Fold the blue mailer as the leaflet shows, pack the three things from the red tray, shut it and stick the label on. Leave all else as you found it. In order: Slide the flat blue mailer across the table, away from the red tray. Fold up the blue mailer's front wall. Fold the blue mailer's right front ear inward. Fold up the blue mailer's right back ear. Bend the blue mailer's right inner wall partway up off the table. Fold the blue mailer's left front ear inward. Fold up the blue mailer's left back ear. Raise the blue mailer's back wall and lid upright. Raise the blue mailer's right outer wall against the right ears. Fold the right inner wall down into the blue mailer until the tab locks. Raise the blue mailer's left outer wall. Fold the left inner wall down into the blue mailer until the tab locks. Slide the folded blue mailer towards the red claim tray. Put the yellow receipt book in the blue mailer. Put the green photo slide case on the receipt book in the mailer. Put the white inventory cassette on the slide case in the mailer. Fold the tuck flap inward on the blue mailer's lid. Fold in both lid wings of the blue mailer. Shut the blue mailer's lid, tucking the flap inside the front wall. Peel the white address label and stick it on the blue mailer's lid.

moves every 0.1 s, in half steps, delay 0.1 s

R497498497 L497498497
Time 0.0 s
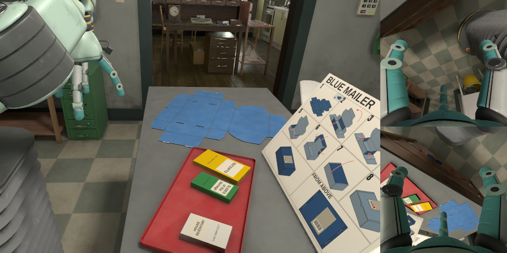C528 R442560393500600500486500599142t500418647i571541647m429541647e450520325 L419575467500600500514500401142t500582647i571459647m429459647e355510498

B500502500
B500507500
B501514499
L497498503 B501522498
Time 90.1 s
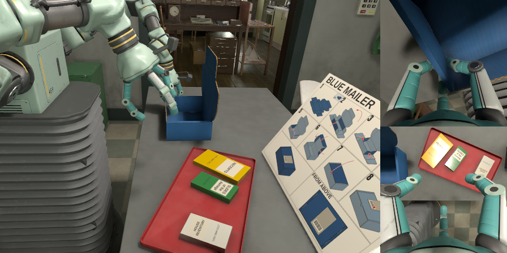C528 R485564395547588504462524410095t500444647i548527647m452528647e414518339 L487609500519598502512500401004t500513644i506494642m495493642e442518554

hold
hold
hold
hold
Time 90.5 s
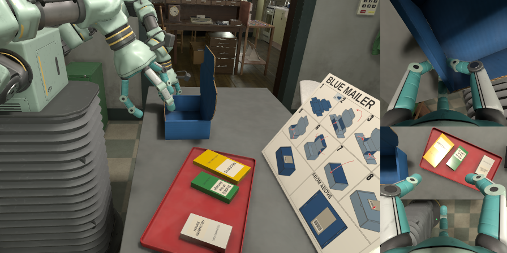C528 R483563397547588503462523410095t500444647i548527647m452528647e414518339 L486609502519598502512500401004t500513644i506494642m495493642e443518554

hold
hold
hold
hold
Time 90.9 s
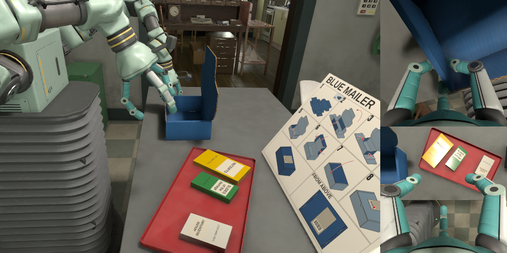C528 R484563396547588503462523410095t500444647i548527647m452528647e414518339 L486609501519598502512500401004t500513644i506494642m495493642e443518554

hold
R530526507500504511500t500497500i503502500m497502500 L499500501
R562552514502508521500t500496500i504503500m496502500 L497504503
R591578519503512531500t500488500i511507500m489506500 L499504513500502500500
R599584522503514534500t500488500m490506500 L497504523500504500500t500486493i486510490m513511490
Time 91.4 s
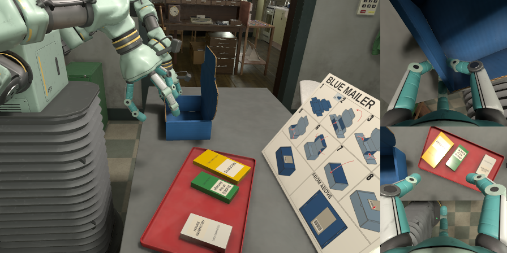C528 R487566397543590503460522411100t500442647i550529647m450529647e418518341 L486609501519598502512500401004t500513644i506494642m495493642e443518554

R601586520502514535500 L496504524500504500500t500495498i495504497m505504497
R599586522500514534500i503502499 Lt500501500i501500500m499500500
R599586522500514534500 Lt500502500i502499500m498499500
R599586522500514531500 Lt500503500i502498500m497498500
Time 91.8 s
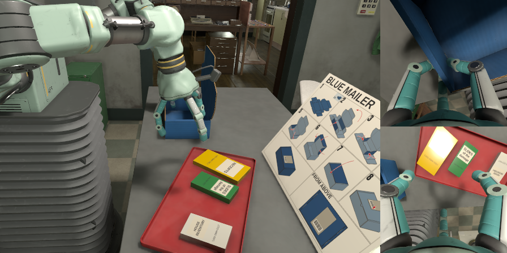C528 R503581400524597502449514415122t500430647i559534647m441535647e435520353 L486609504520598501510499401006t500515644i507493643m494493642e442518556

R596582519500514531500 Lt500503500i503498500m496498500
R589578518499512530500 Lt500509501i509496502m490496502
R568558514499510521500t500501500 Lt500510501i511496503m488496503
R538534510 Lt500504501i508498503m491498503
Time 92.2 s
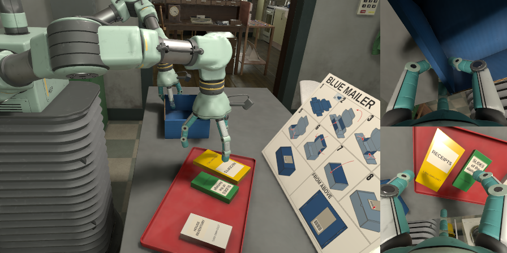C528 R519595403505600500441503419123t500430647i560535646m440535647e452528371 L486610504519598502510500401016t500519645i511491643m490491643e442519557

R514510506500504503500 L494476500t500503501i508497502m492497502
R500498500 L487444499m494498502
L486408500494500500500t500502501i505498501
L492386506484498504500
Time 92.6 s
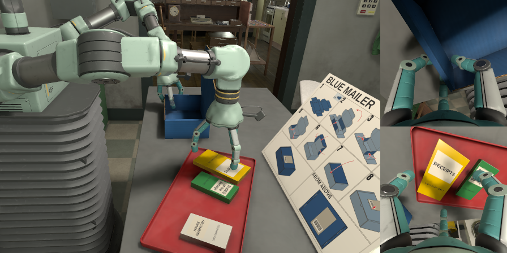C528 R524600404500600500439500421123t500431647i560535646m440535647e458532379 L486607504519598502510500401034t500526646i521487646m479487646e441517557

L507384513469492509500
L527392521455488514500
L541402527445486516500
L547408529438484517500
